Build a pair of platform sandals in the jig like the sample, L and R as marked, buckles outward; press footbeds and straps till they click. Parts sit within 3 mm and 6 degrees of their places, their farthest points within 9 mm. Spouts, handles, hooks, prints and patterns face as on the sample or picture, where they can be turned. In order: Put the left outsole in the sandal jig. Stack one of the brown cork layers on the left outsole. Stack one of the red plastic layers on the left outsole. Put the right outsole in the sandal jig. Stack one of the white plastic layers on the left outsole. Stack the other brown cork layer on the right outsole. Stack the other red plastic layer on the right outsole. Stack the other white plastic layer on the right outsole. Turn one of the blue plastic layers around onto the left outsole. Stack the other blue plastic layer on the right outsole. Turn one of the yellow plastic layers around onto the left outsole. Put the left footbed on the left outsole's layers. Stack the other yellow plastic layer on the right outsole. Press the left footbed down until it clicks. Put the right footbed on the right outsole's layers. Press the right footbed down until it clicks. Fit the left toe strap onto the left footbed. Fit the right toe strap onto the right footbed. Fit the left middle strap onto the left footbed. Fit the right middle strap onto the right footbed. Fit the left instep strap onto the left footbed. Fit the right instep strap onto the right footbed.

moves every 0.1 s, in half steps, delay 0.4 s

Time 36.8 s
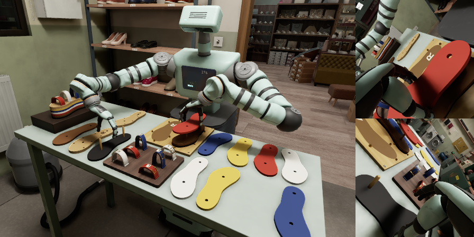C524 R432605447499600495588499452079t513494604i518585605m503585605e417574529 L518598466495600495587502450065t513501605i517425605m503422605e605579439

R501514502 L501522502
R501508502 L501528502
L501530502
L501528502
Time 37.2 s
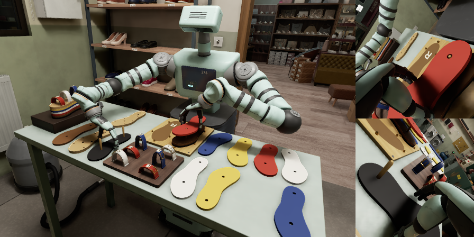C524 R432615447499600495588499452079t513494604i518585605m503585605e419579529 L518601466494600495587502450065t512501605i517426605m503422605e606582440

R501500502 L501516502
hold
Rm500500501 L501498502
hold
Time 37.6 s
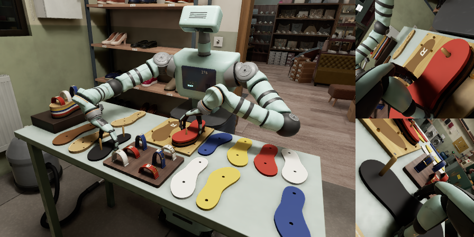C524 R432616447499600495588499452079t513494604i518585605m503585605e419580529 L518609466494600495587502450065t512501605i517426605m503422605e607587443

Rt500504501i500496501m500496501 Lt500491501i500505501m500503500
Rt500506500i500494500m500495500 Lt500497500i500502500m500501500
R500502500 L500500500t500501500i500499500m500499500
Rt500505500i500496500m500495500 Lt500501500i500499500m500499500
Rt500507500i500495500m500494500 L501494502t500502500i500498500m500498500
Rt500507500i500494500 L503480501t500502500i500498500m500497500
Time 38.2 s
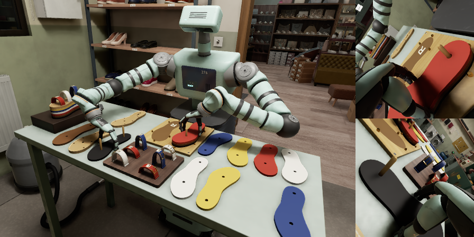C524 R432616447499600495588499452077t513495604i518583606m503585605e419580529 L518609466494600494587502450065t512501605i517425606m503422605e607587443

Rt500507500m500500501 L511466496t500505500i500493500m500494500
Rt500502500i500494500m500501500 L540468482500498500500i500491500e541472504
R501500502t500505500i500497500m500498500 L570478465500494500500t500501500e580470524
R502490503t500509501i500495501m500495500 L590488456502492499500e602464539
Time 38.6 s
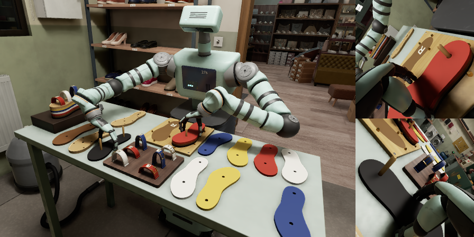C524 R432616446498600495588499452068t513498604i518578605m503581605e419580529 L518608466494600494587502450069t512503604i517423605m503420605e607586442

R502474503t500514501i500493501m500494500 L599494451501494497500t501500500e605458551
R505450504i500492501 L601496450501494497500e599454561
R512432509i500492500 L602496452499492498500e589456569
R534424524 L602500452499492498500e573464569
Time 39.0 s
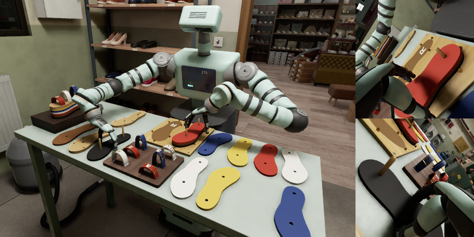C524 R432616446498600495588499452066t513500604i518576605m504580605e419579529 L529603461494600494588502453081t512507604i517414605m503414605e624579447

R556426538 L602500452501492497500e561476567
R572442547 L602500452501492497500e546490561
R581460553 L601502450501494497500
R586472555 L601504450501494497500
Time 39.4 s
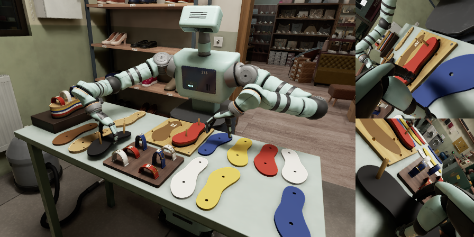C524 R434605448498600495588499452064t513501605i518576605m504580605e416574531 L551602450495600495590502457081t513507604i517414605m503414605e644570462

R587480557 L601504450500492496500
R588486558 L601506450500492496500
R589490560e501508506 L602506452501492497500
R589496560501500497500 L602510452501492497500
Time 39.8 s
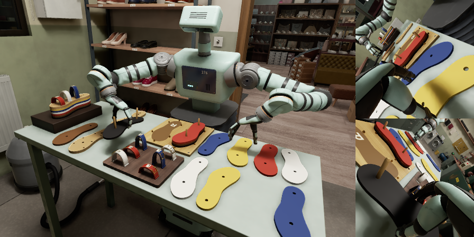C524 R453593459498600495588499452064t513501605i518576605m504580605e412571537 L576603437495600496593503463081t513507604i517414605m503414605e653569475

R588502558 L595516453500492496500
R583520554 L578522463
R572540547 L559526474499496498500
R548550533 L532526487
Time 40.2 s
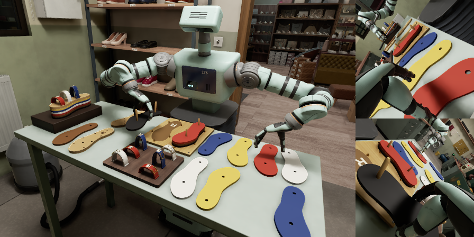C524 R470591471498600495588499452064t513501605i518576605m504580605e412571539 L595605427496600496595502467081t513507604i517414605m503414605e655568481

R525550520 L510522497
R509538511 L501512502
R503524505
hold
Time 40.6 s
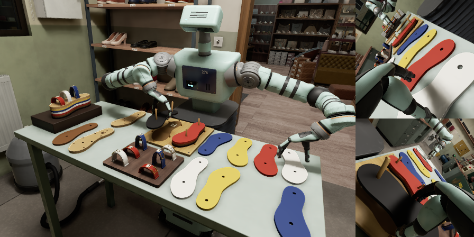C524 R488600481498600495587499452064t513501605i518576605m504580605e414577538 L611611420497600496596502471081t513507604i517414605m503414605e655570481

R499500503
hold
hold
hold
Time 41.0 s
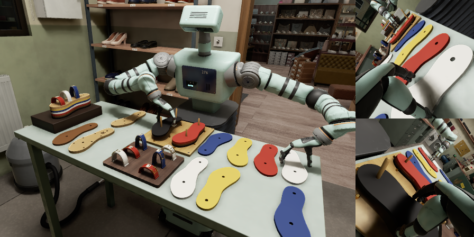C524 R489606483499600495587499452064t513501605i518576605m504580605e415582540 L611613419498600496596501471081t513507604i517414605m503414605e655571481

hold
hold
L497494504
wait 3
R498502501 L502506503
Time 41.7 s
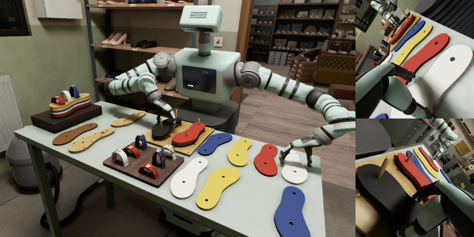C524 R489606482499600495588499452064t513501605i518576605m504580605e415582540 L611613419498600496596501471081t513507604i517414605m503414605e655571481

R500506500498500501500 L502516503
R501512502e506520503 L500514504
R499516503 L499508503
R499520503t501513500i499492500
R499518503
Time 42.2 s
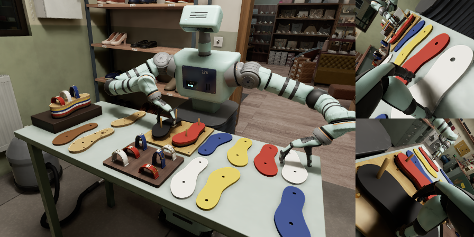C524 R489607482499600495588499452064t513501605i518576605m504580605e415583540 L611614420498600496596501471081t513507604i517414605m503414605e655572481

R500510504
hold
hold
R498500501t501509500i500494500m500496500 L499500503t500496501i500501500m500503500
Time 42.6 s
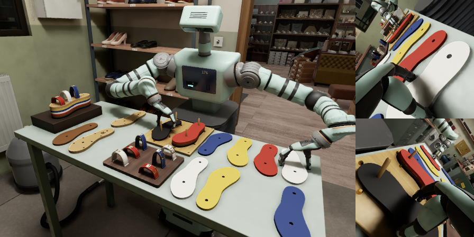C524 R489612482498600495588499452064t513501605i517576605m504580605e417587542 L611616420497600496596501471081t513507604i517414605m503414605e654573481

Rt500503500i500498500m500499500 L498500501t500494500i500503500m500505500
Rt500499500i500501500m500501500 Li500504500
R501494502t500499500i500501500m500501500 Lt500495500i500504500m500506500
R501478502t500499500i500502500m500502500 Lt500494500i500504500m500506500
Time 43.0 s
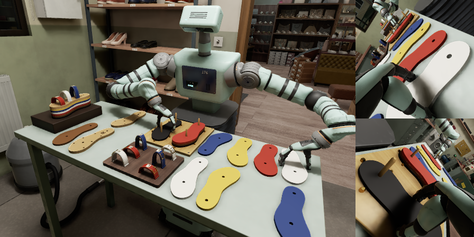C524 R489613482498600495588499452064t513501604i517576605m503580605e417587542 L611616420497600496596501471080t513507604i517414605m503415605e654573481

R497458502t500498500i500502500m500503500 Lt500493501i500504500
R484438500t500495500i500507500m500506500 Lt500493500i500505500m500506500
R467426498t500494500i500507500 Lt500498500i500505500m500501500
R437438494500502500500m500502500 L499488503i500505500
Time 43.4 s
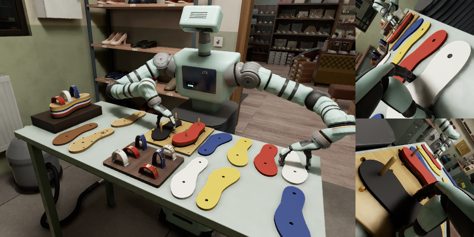C524 R489611482498600494588499452068t513499604i517578605m503581605e416586541 L611616419498600496596501471071t513503604i517419605m503419605e654573481

R409458489500504500500e475468546 L497474504i500506500
R396476490500504500500 L487452510t500496500i500501500
R393490489500504500500 L471436518t500491501i500503501m500503501
R392496487500506500500 L448438529500504500500t500487501i500506501m500504501
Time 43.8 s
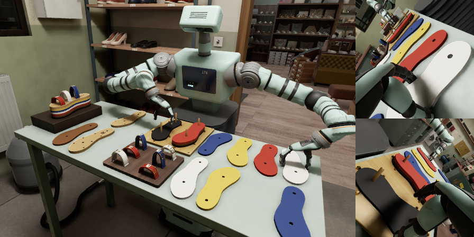C524 R483599482498600494587499451080t513493604i518585605m503586605e411574543 L611616419498600496596501471067t513501604i517423605m503420605e654573481

R392500487 L428444538500506500500t500486501i500508500m500505500
R390500488501504502500 L417454544500506500500m500506500e498486488
R391500490501506502500 L410466548501506502500e490494478
R393500489 L407474548501506502500e490486474
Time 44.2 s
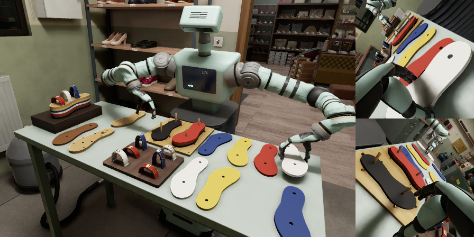C524 R461594479499600495586498449080t513492604i518586605m503586605e408570554 L606605422498600495596501471066t513500604i517423605m503420605e656567481

R392500487501504502500 L407478550501506502500e486480467
R392506487501506502500 L407484550501506502500
R394506486 L406486548502506503500
R395512488501504502500 L404488549500508504500
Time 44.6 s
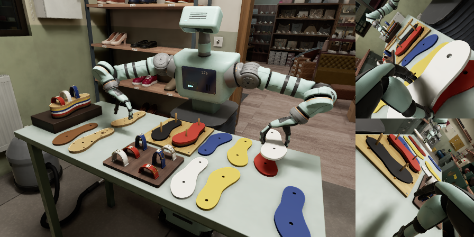C524 R436595476499600495584498446080t513492604i518586605m503586605e407568558 L587597431498600495594500466065t513500604i517424605m503421605e655563477

R395518488501504502500 L404490549499508503500
R399530488499506503500 L407492550501506502500
R408540487 L408494549502504503500e439524429
R436550492502502503500 L406494549500506504500e425562423
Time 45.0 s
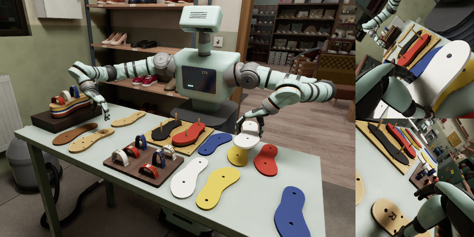C524 R409596472499600496582498443080t513492604i518586605m503586605e407567554 L564594443498600496592500461065t513500604i517424605m503421605e649556467

R466552496 L406496548499508503500e408564421
R486540499 L407498550499506503500e395556428
R497526502 L408500549499506503500
R502512503 L422502541499506503500
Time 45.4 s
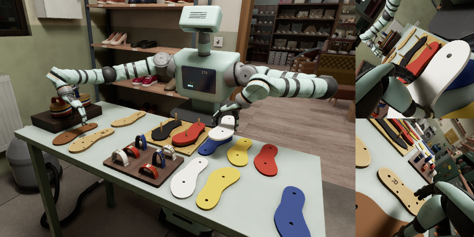C524 R391603470500600495581497441080t513492604i518586605m503586605e409568543 L546593452498600497591501458065t513500604i517424605m503421605e636558451

L440506532501504502500
L463508521501502502500
L484510512
L494506506
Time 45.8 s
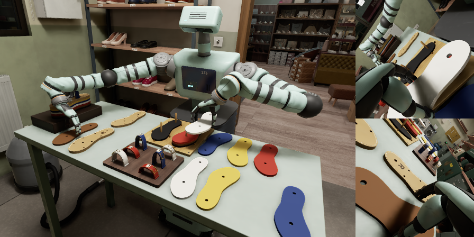C524 R387612469498600496580499441080t513492604i518586605m503586605e411571541 L526594462497600496588501453065t513500604i517424605m503421605e614567438

R503496501
hold
hold
hold
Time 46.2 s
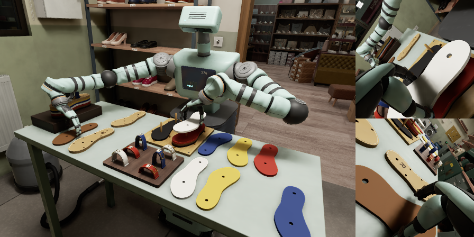C524 R388612469498600496580499441080t513492604i518586605m503586605e410571541 L518596466497600497588501452065t513500604i517424605m503421605e607571436

hold
R504496503 L504498500
R505496502 L503498498
hold
L503498501
hold
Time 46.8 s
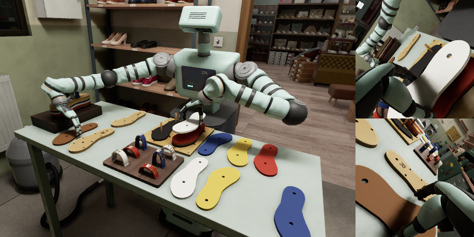C524 R388612469498600496580499441080t513492604i518586605m503586605e411571541 L518597466497600497588501452065t513500604i517424605m503421605e607571436

hold
R501506502 L499502503497502502500
R500514504 L498508505494504501500
R502514503 L500510504
R503508501 L501508502498502501500
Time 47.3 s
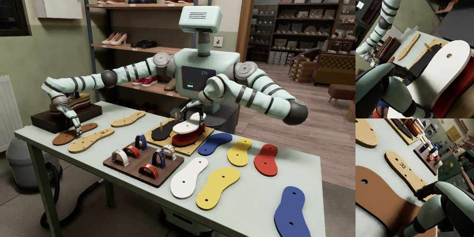C524 R388612469498600496580499441080t513492604i518586605m503586605e411571541 L518597466497600497588501452065t513500604i517424605m503421605e608571436

R510502497 L503510501
R518498495 L503514501
R523496492t500501500 L501518502
R521494493500498500500 L501522502
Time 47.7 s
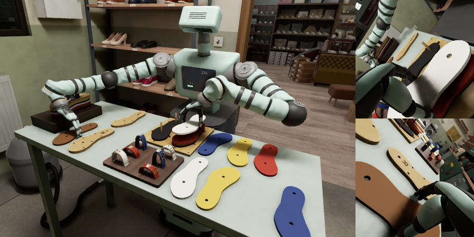C524 R388616469498600496580499441080t513492604i518586605m503586605e411573541 L518600466496600494587501450065t513500604i517424605m503421605e607572437

R507484505500484500500 L503522501
R497476515500474500500 L504520503
R496482514500480500500 L501512502
R499490507 L501502502
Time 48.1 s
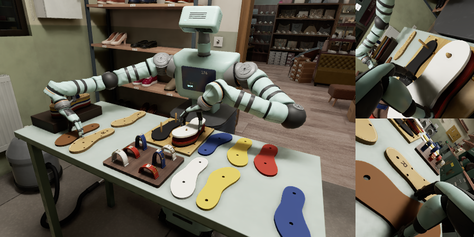C524 R391615467498600496581499441080t513493604i518586605m503586605e411573541 L518604466496600494587501450065t513500604i517424605m503421605e608576438

hold
hold
Lt500490501i500506501m500504500
L503500501t500497500i500502500m500501500
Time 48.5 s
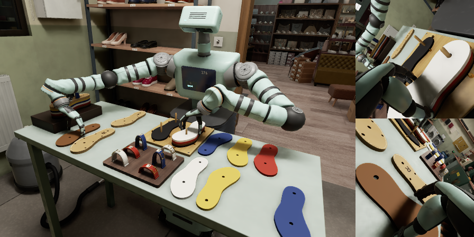C524 R390612470499600496588499453080t513493604i518586605m503586605e411571539 L518607466496600494587501450065t513500604i517424605m503421605e608578439

Lt500501500i500499500m500499500
Lt500501500i500499500m500499500
Lt500502500i500498500m500498500
Lt500502500i500498500m500497500
Lt500505500i500493500m500494500
L501496502i500493500m500496500
Lm500499500e495518507
Le492536514
Le490540515
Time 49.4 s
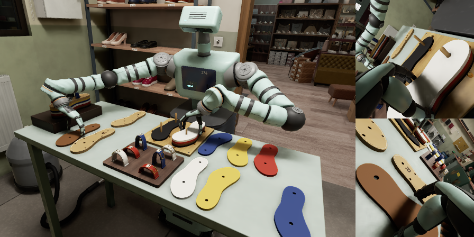C524 R390612469499600496588499452080t513493604i518586605m503586605e411571539 L518607466496600494587501450071t513503604i518421605m503417605e608578439

hold
hold
R503506501 Lm500499500
R503516501500498500500
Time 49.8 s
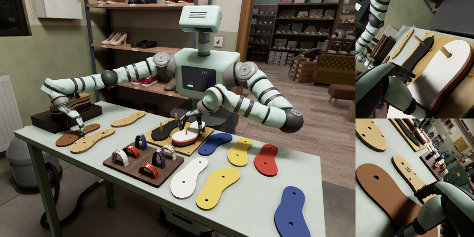C524 R390612470499600496588499452080t513493604i518586605m503586605e412571538 L518607466496600494587501450080t513507604i518415605m503415605e607584441

R501514502
R501508502500498500500 L501496502
L503482501
R504500503 L508468498
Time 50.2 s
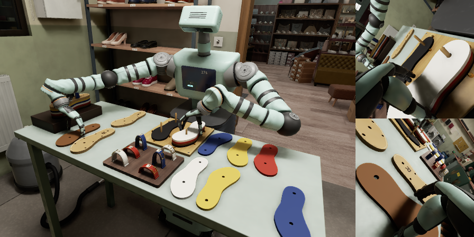C524 R390614469499600496588499453080t513493604i518586605m503586605e412572538 L518607466496600494587501450080t513507604i518415605m503415605e607584441

L531468485
L559476471e566474516
L580484462502498499500e588474533
L588492457
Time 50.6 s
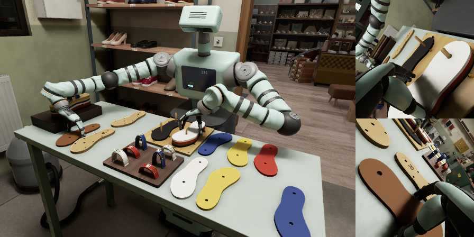C524 R390616469499600496589499454080t513493604i518586605m503586605e413572537 L518605466496600494587501450080t513507604i518415605m503414605e607582440

L592498455
L592500455
L592500455501500497500e574466557
Rm501501501 L590502456
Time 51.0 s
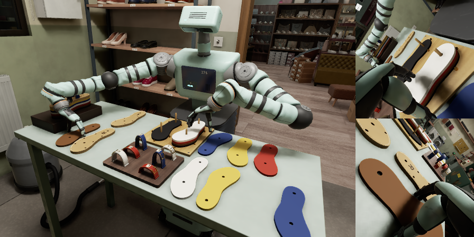C524 R390616469499600496589499454080t513493604i518586605m503585605e413572537 L532600459496600495587501451080t513507604i518415605m503414605e626575447

L590504456
Rt500500499 L592506455501498497500
Rt499500500m501502500 L593508457e530500545
Rt500500501 L593510457
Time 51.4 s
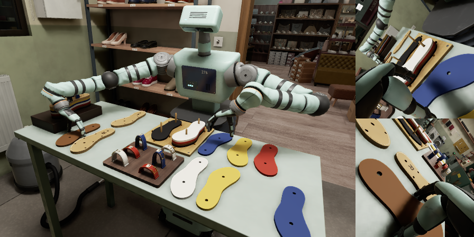C524 R390616469499600496589499454080t513493604i518586605m503585605e413572537 L552601449496600495587501451080t513507604i518415605m503414605e643567460

L588516457501500497500
L583524460
L564530471
L540534482
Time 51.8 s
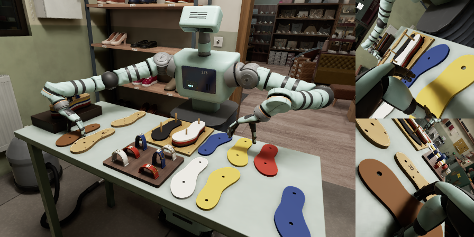C524 R390616469499600496589499454080t512493604i518586605m503585605e413572537 L572602439496600496587502451080t513507604i518415605m503414605e651566472

L518530492
Rm500501500 L504520500
L501508502
hold
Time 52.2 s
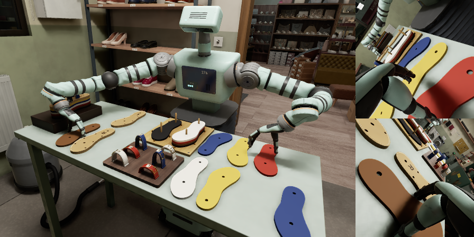C524 R390616469499600496589499454080t513493604i518586605m504586605e413572537 L587608432496600496587502451080t513507604i518415605m503414605e653569476

hold
hold
hold
L499498503
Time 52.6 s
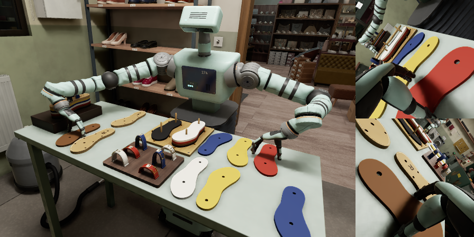C524 R390616469499600496589499454080t513493604i518586605m504586605e413572537 L589613431497600496587501451080t513507604i518415605m503414605e653570476

Rm499501500
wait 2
Rt500506500i500494500m500495500
R500500500
Ri500495500
Rt500506500i500495500m500494500
Rt500507500i500494500 L499496503
Rt500507500m500494500
Rt500503500i500499500m500499500
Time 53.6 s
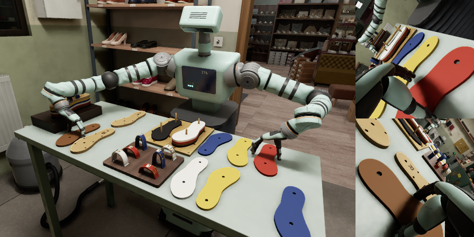C524 R390616469499600496589499454072t513497604i517580605m504584605e413572536 L589613431497600496587501451080t513507604i518415605m503414605e653571476

Rt500507501i500496501m500498501
R500488504t500512501i500493501m500496501
R502474503t500514501i500492501
R514456504m500495500
R529440507i500492500
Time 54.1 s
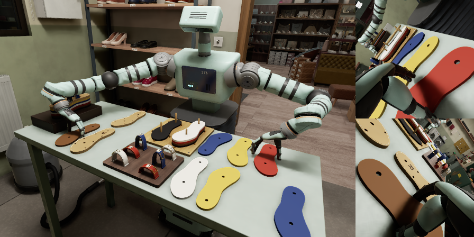C524 R390616469499600496589499454067t513499604i517577605m504581605e413572536 L589613431497600496587501451080t513507604i518415605m503414605e653571476

R552438510
R576442512
R591454515
R598466516499502498500
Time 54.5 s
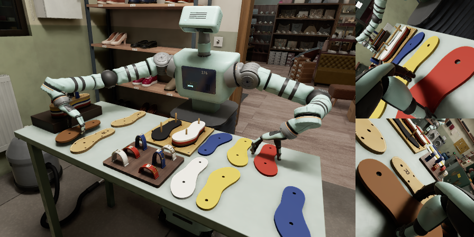C524 R393607470498600496589500454066t513501604i518577606m504581605e411570540 L588613431497600496587501451080t513507604i518415605m503414605e653570476

R602474514
R602478514
R603482516
R603488516
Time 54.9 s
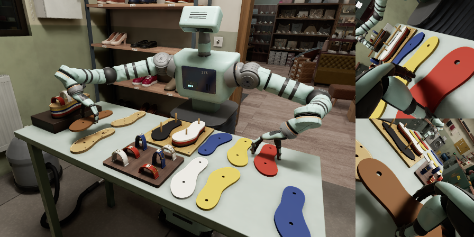C524 R412598472497600496588500453066t513500604i518577605m504581605e408569551 L588613431497600496587501451080t513507604i518415605m503414605e653571476

R603490516
R603492516
R603492516501500497500
R605494515
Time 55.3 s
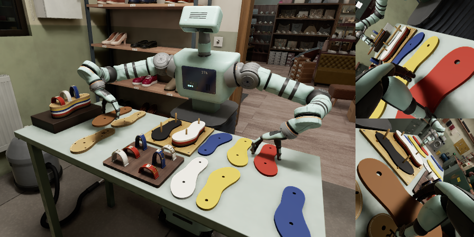C524 R437594475497600496588500453066t513500604i518577605m504581605e407569555 L588613431497600496587501451080t513507604i518415605m503414605e653570476

R605496515
R602496514
R600498515498502497500
R597502514e521520447
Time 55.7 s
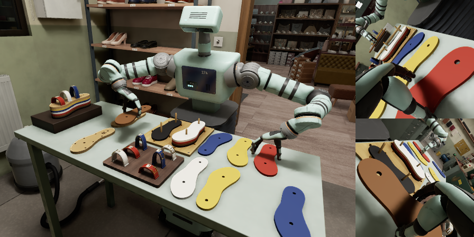C524 R457593478498600496588500452066t513500604i518577605m504581605e408570552 L588613431497600496587501451080t513507604i518415605m503414605e653570476

R583504513e522520449
R563506510e520516461
R538510506
R519512505
